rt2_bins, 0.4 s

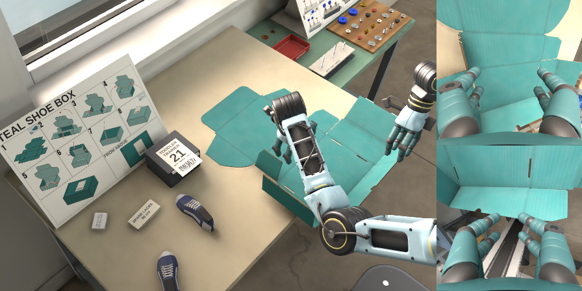R 320 -113 902, -12 36 -92, -4 -93 -36, 27, tips 18 -22 131, 19 22 131, -19 24 132, -19 -24 132. L 543 51 894, 2 -37 -93, 0 -93 37, 90, tips 18 53 131, 19 -54 131, -19 -54 131, -19 53 131. Base. Camera 176 762 1866, 42 -45 -79, -73 -69 1

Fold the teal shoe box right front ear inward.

0 90 100 82 162 129 112 238 128 132 126 128 122 126 128 122 126 128 134 126 82 118 98 174 130 129 49 128 128 128 128 128 128 128 128 128 128 128 128 128 128 128
